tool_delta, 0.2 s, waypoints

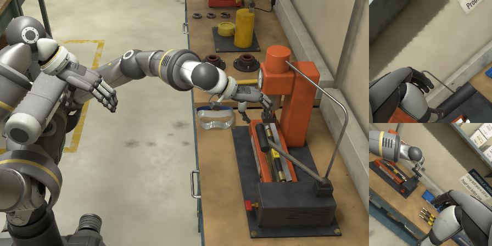R -212 551 748, 0 100 0, 100 0 2, 81, tips 13 -10 103, 18 89 104, 3 90 105, -11 90 102, -24 88 86. L 202 733 926, 34 94 1, -94 34 -2, 41, tips 13 -13 104, 18 -66 105, 3 -66 105, -10 -66 102, -23 -68 92. Camera 1146, 0 63 78, 100 1 0

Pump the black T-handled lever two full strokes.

R500500500 L499501520500500500499t500500500i500500500m500500500r500500500l499500500
